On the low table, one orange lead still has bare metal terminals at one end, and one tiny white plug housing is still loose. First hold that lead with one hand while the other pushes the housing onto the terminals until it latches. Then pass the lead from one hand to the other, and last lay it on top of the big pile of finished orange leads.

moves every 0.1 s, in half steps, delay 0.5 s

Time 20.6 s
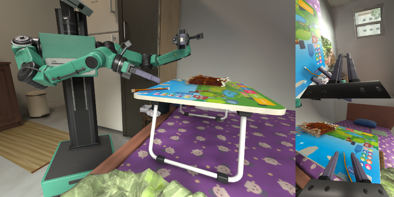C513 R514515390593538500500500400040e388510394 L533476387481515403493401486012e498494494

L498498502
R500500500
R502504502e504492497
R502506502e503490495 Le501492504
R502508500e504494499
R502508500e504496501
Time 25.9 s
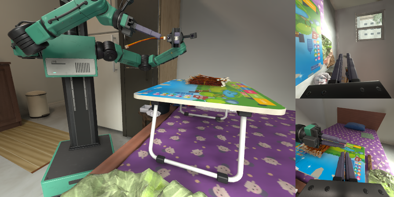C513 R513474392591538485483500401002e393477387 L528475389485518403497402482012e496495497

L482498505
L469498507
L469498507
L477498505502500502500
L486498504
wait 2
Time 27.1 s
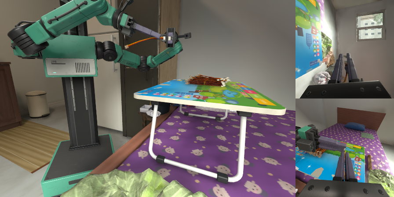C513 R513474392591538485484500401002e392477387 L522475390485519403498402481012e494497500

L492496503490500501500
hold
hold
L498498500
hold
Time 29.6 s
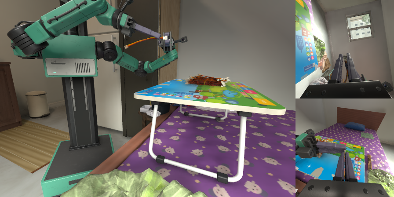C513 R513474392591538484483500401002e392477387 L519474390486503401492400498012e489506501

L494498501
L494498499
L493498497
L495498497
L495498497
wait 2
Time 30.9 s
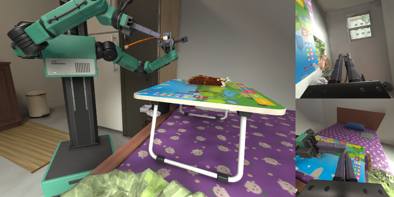C513 R513474392591538484483500401002e392477387 L519474390486503401491400498012e489506501

hold
hold
L494498499
L493500497496502501500
L493500495494502501500
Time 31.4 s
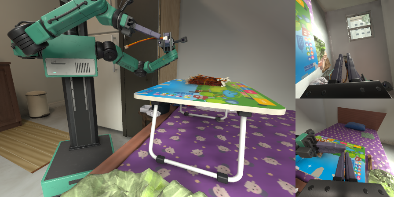C513 R513474392591539485484500401002e392477387 L519474391486503401491400498012e489506501

L495500495494500501500
hold
hold
hold
L494500503
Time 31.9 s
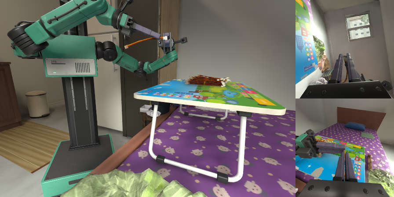C513 R513474392591539485483500401002e392477387 L519474390486501401492400500012e489507501

L495500505
L497500507
L497500507
hold
hold
hold
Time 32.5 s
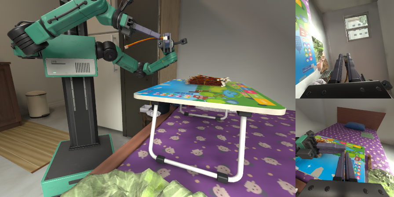C513 R513474392591539485483500401002e392477387 L519474390486499401492400503012e488508501

L496500501506502499500
L495500497510502499500
L493500495512500498500
L493500495512500498500
hold
hold
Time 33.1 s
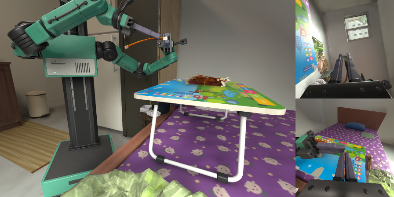C513 R513474392591539485484500401002e392477387 L519474391486499401492400503012e488508501

hold
L496500503502502500500
L497498505
L497500507
L497500507
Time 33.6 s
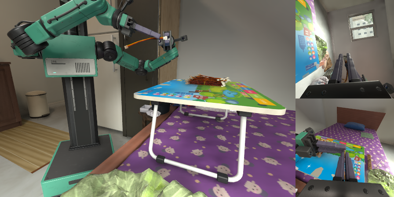C513 R513474392591539484483500401002e392477387 L519474390486507401491401494012e490504501

hold
hold
hold
L496498501496500501500
L496496499490500501500
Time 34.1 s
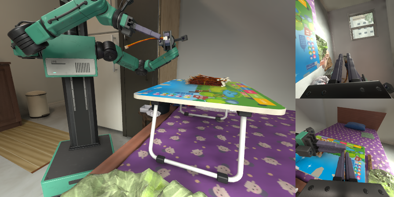C513 R513474392591539485484500401002e392477387 L519475391486507401491401494012e490504501

L495496497488500502500
L495496495490500501500
hold
L494496499
hold
L494498501498502500500
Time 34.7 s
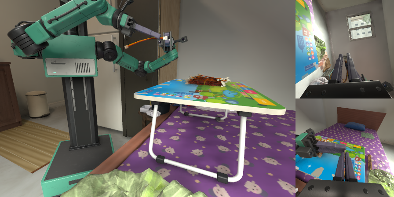C513 R513474392591539485483500401002e392477387 L519474390486502401492400500012e489506501

L496498501
hold
hold
L494498503
L495500507
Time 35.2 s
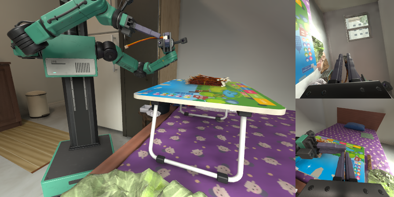C513 R513473392591538484483500401002e392477387 L519474390486499401492400502012e488508500

L497500508
L497502507
hold
hold
hold
L496498503506500499500
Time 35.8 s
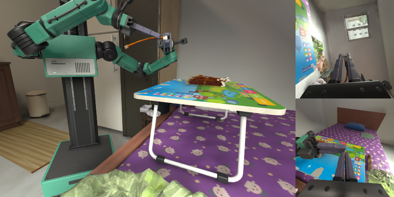C513 R513474392591538485484500401002e392477387 L519474390486499401492400503012e488508501

L496498501510500499500
L495498497510502499500
L495498497508502499500
hold
hold
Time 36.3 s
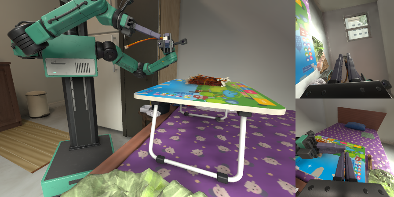C513 R513474392591539485484500401002e392477387 L519474391486500401492400501012e488508501

hold
L494498501504500499500
hold
L494498503504502499500
L496498503506502499500
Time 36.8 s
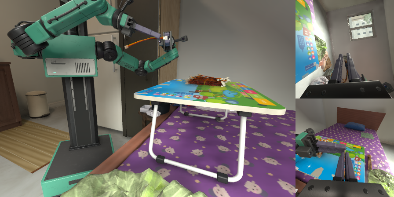C513 R513474392591538484483500401002e392477387 L519474390486505401491400496012e490505501

hold
hold
L496498501502500500500
L496498501504500499500
L496498501504502499500
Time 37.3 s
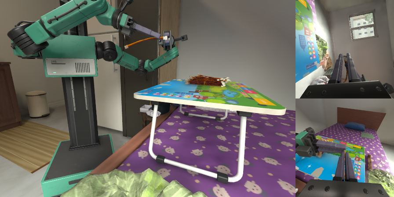C513 R513474392591538485484500401002e392477387 L519474390486508401491401493012e490504501

L496500499504502499500
hold
hold
L494498501
hold
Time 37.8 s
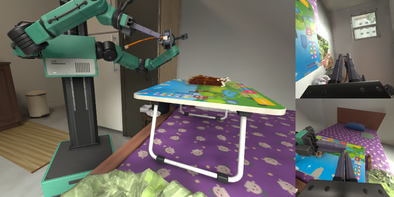C513 R513474392591538485483500401002e392477387 L519474390486511402491401490012e491502501

hold
L496498501502500500500
L496498503504500499500
L496498503506502499500
L496498503
L496498503502500500500
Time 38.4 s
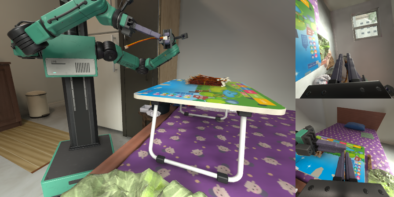C513 R513474392591539484483500401002e392477387 L519474390486513402490401489012e491501501

hold
hold
L496500501496500503500
L496500499493500505500
L494498501491500505500
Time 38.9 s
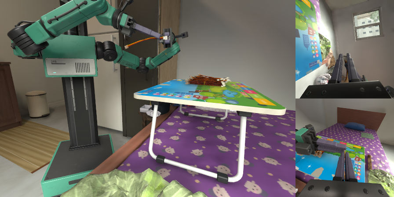C513 R513474392591538485484500401002e392477387 L519474390485516402490402486012e492500501

L494498501491500505500
L494498501493502505500
hold
L496498501
hold
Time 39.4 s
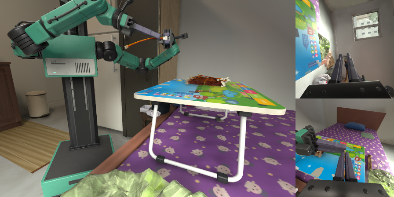C513 R513474392591539485483500401002e392477387 L519474390486513402492401488012e491501501

hold
L496498501498500502500
L494498501497500505500
L494498503495500505500e496502503
L494498503497502505500
L494498501498502502500
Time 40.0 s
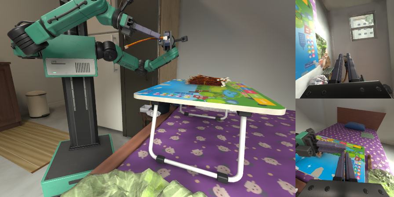C513 R513474392591539485483500401002e392477387 L519474390485507401495400493012e490504501

hold
hold
hold
L494498501502500500500
L494498501504500499500
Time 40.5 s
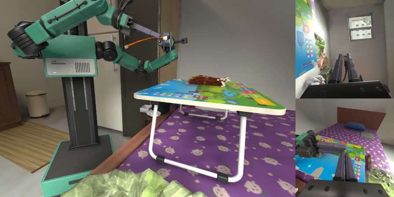C513 R513474392591539485484500401002e392477387 L519474390485504401499400496012e489504502

L494498501506502499500
L494498501506502501500
hold
hold
L496496503500502498500
L498496502497502496500
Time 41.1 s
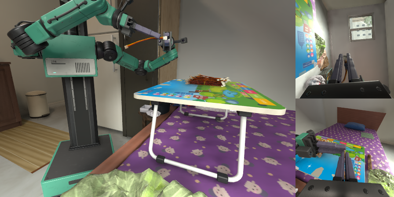C513 R513474392591539485483500401002e392477387 L519474390486505401499400495012e489504502

L502496500497502492500
L502496500497500490500
L500496502497500490500
L500496502497500492500
L500496502499500496500
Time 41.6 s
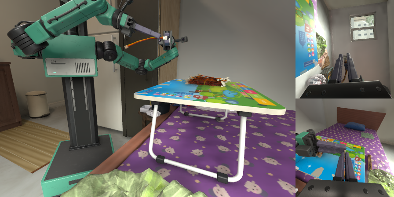C513 R513474392591538485484500401002e392477387 L519474390485507401499400493012e490503502

L498498500
hold
hold
L496496503
L494496503
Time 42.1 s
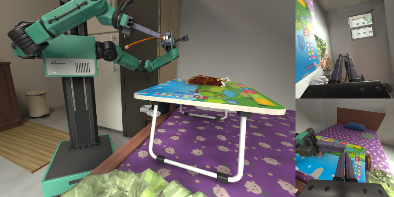C513 R513474392591538485484500401002e392477387 L520474390485506401491400496012e490504501

L494498503
L494498501
L494498501
hold
hold
hold
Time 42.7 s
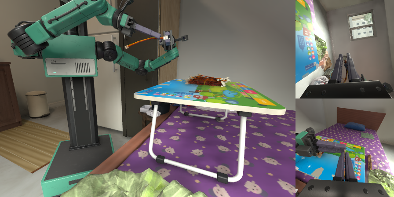C513 R513474392591538485484500401002e392477387 L519474390486506401491401495012e490503501

L496498499
hold
L496498499
L496498499
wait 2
L496498503
L497498505
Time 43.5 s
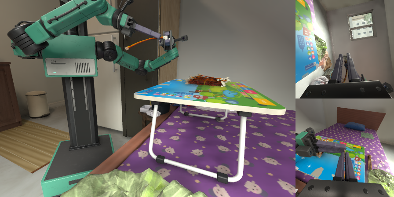C513 R513474392591538484483500401002e392477387 L519474390485506401491400495012e490504501

L497500507
hold
L497498505
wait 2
L496500501
L495500497
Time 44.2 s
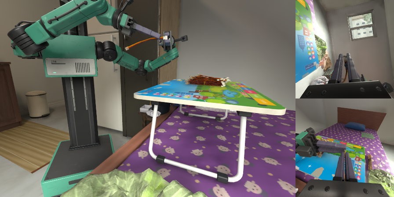C513 R513474392591539485484500401002e392477387 L519474391485506401491400495012e490504501

L495500497
L495498497
hold
hold
L496500499
hold
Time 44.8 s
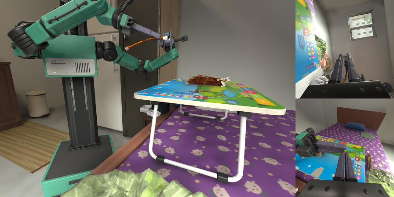C513 R513474392591539485483500401002e392477387 L519474390485506401491400495012e490504501

hold
L496498503498500500500
L497498507496500501500
L497500507496500499500
L497500507496500499500
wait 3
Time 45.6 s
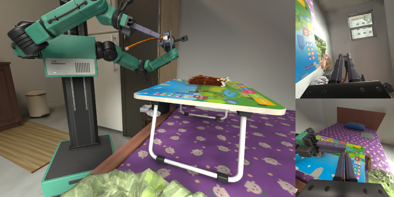C513 R513474392591539485483500401002e392477387 L519474390486505401492400496012e490504501

L496500501504502499500
L496500499508502499500
L495500497510500499500
L495502495510500499500
hold
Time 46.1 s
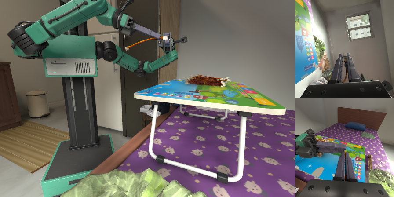C513 R513474392591539485484500401002e392477387 L519474391486502401491400499012e489506501

hold
hold
L496500503
L497500507
L497500508
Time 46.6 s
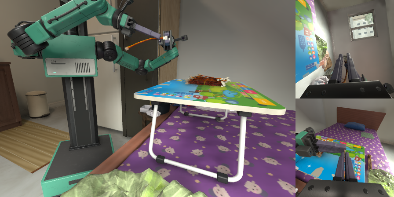C513 R513474392591539484483500401002e392477387 L519474390486508401491401493012e490503501

hold
L497502505
L497502505
hold
hold
L498500500498500500500
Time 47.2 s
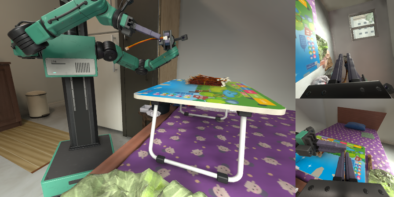C513 R513474392591539485484500401002e392477387 L519474391486508401491401493012e490503501

L497500496494500501500
L495500495492500501500
L495500497494502501500
L496502499496502501500
L496502499
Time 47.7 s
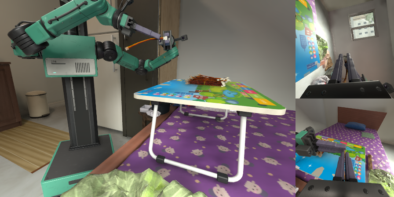C513 R513474392591539485484500401002e392477387 L519474391486507401491401494012e490503502

hold
hold
L496500503
L497500507
L497500507
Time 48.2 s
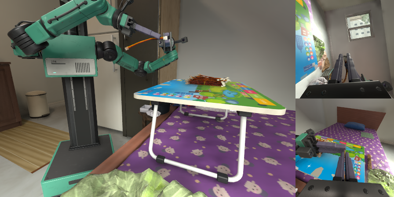C513 R513474392591539484483500401002e392477387 L519474390485502401492400499012e489506501

L497500507
hold
L497502505
hold
hold
L496500501502500500500
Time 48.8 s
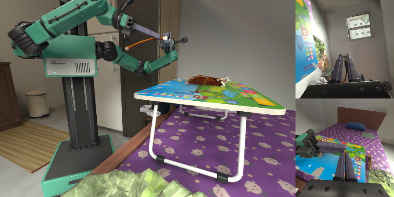C513 R513474392591539485484500401002e393477387 L519474391485502401492400499012e489506501

L496498499504500501500
L494498499507500503500
L494498499505500503500
L494498499
L494498499502502502500
hold
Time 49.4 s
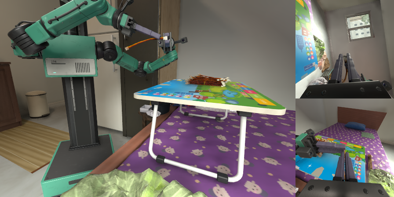C513 R513474392591539485484500401002e393477387 L519474391486502401492400499012e489506501

hold
hold
L492498501
L490498501
hold
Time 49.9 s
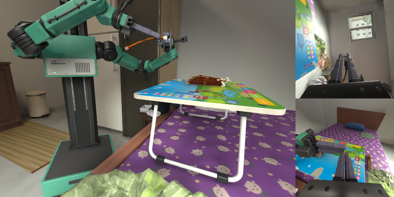C513 R513474392591539484483500401002e392477387 L519474390486505401495400496012e489504502

hold
hold
L490498501
hold
L488498502
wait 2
L492498501
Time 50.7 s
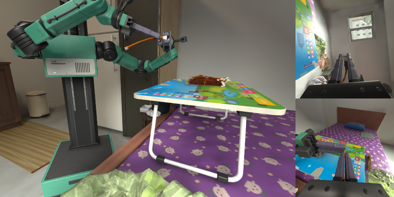C513 R512474392591539485483500401002e392477386 L519474390486505401495400496012e489504502

L498498500
L502500500
L504500499
L506498499
L506498499
L504498499
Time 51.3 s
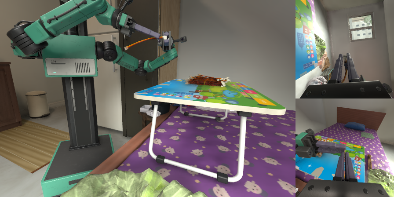C513 R512474392591539485483500401002e392477386 L518474391486505401495400496012e489504502

L502498502
hold
hold
L498498500
hold
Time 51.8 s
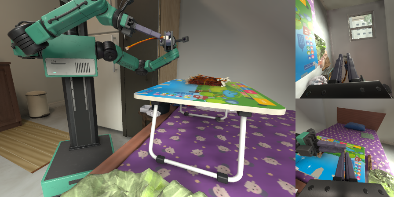C513 R513474392591538485484500401002e392477387 L520474390485505401495400495012e490504501

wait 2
L496496503499500504500
L494496503499500508500
hold
L496498501
hold
L498498500
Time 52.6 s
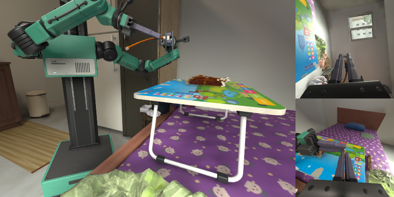C513 R513474392591538485484500401002e392477387 L521474390485505401496400496012e490504501

hold
hold
L494496501
hold
hold
L498498502
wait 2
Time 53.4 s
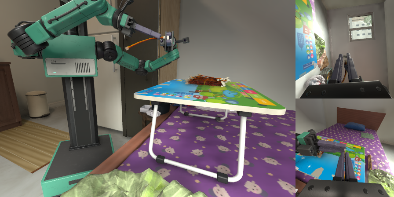C513 R513474392591538485484500401002e392477387 L520474390485504401499400496012e490504501

L496498503
hold
hold
L496498501
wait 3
L496498503
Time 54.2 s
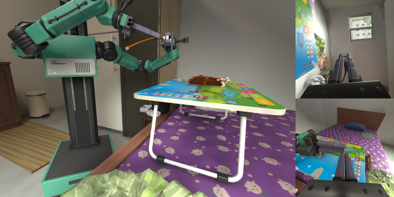C513 R513474392591538485484500401002e392477387 L520474390485504401499400496012e490504501

hold
L496498501
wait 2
L496496501
L494496503
L494498503
L494498501
L494498501
hold
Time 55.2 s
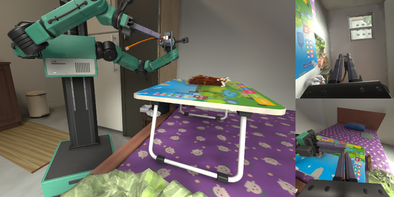C513 R513474392591538485484500401002e392477387 L520474390485504401499400496012e490504501

hold
hold
L496498499
hold
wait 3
L494496503
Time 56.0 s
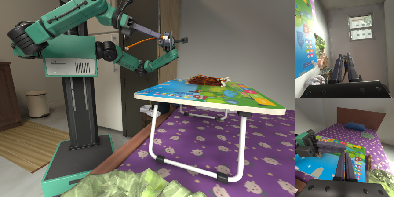C513 R513474392591538485484500401002e392477387 L519474390485504401499400496012e489504501

L495496505
hold
L496498503
L496498503
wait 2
L496496501
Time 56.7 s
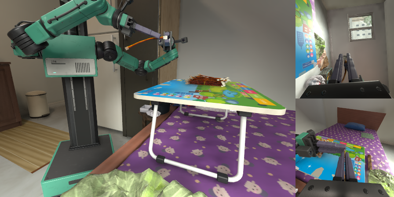C513 R513474392591538485484500401002e392477387 L519474390485504401499400496012e489504501

L496496499
hold
L496498499
hold
L496496499
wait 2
L496496503
hold
L497496505
L497496505
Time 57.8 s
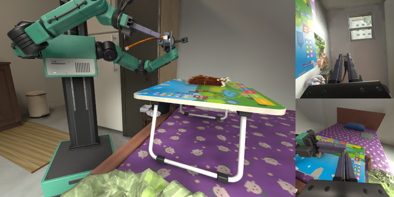C513 R513473392591538484483500401002e392477387 L519474390485504401499400496012e490504501

L497496505
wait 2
L494498501
L494498501500500498500
L494498499499500496500
L494498499
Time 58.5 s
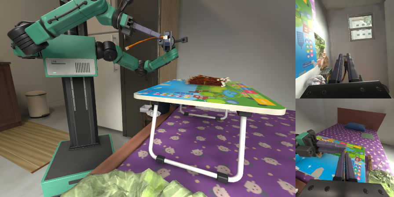C513 R513473392591538485484500401002e392477387 L519474391485505401499400496012e490504501

L494498499498502498500
hold
hold
L492498503498500498500
L492498503493500497500
L490496503493502497500
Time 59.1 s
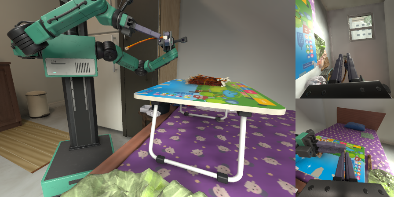C513 R513474392591538485483500401002e392477387 L519474390486504401497400496012e489504501

L490496503494502499500
hold
hold
hold
L490498501504504497500
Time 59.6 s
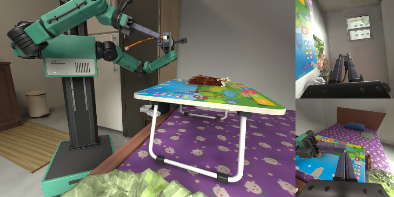C513 R512474392591539485484500401002e392477387 L519474390486501401495400500012e488506501

L488498500510504497500
L486498500514502498500
L486498500512504498500
L486498500506504497500
hold
